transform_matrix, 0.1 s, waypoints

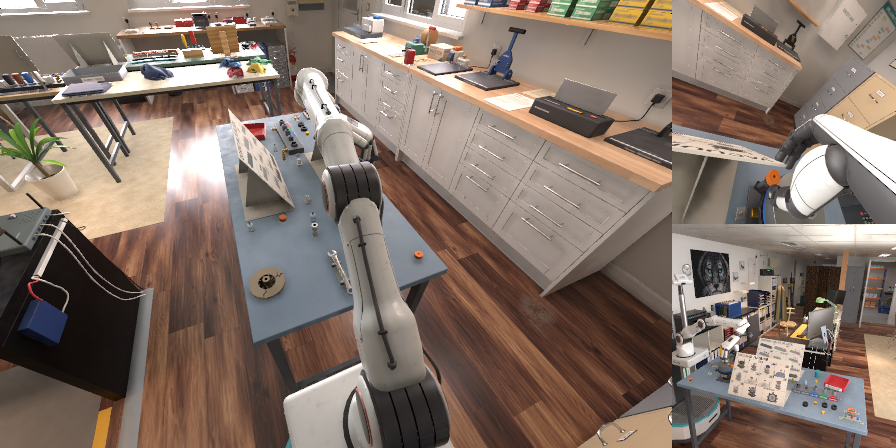R 731 -235 189, 0 -1 -100, -41 -91 1, 38, tips 21 36 176, 34 96 178, 9 96 178, -14 57 94, -30 56 84. Base. Head -22 45. Camera 19 125 689, 66 -27 -71, -37 -93 0
matrix: 0.914 -0.406 -0.003 0.731 -0.406 -0.914 -0.009 -0.235 0.001 0.009 -1.000 0.189; gripper: 0.038; thumb: 0.021 0.036 0.176; index: 0.034 0.096 0.178; middle: 0.009 0.096 0.178; ring: -0.014 0.057 0.094; little: -0.030 0.056 0.084
base: 0.000 0.000 0.000
head: -0.384 0.782

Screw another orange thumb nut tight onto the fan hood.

matrix: 0.986 -0.167 -0.001 0.707 -0.167 -0.986 -0.010 -0.225 0.000 0.010 -1.000 0.202; middle: 0.009 0.095 0.178
base: 0.000 0.000 0.001
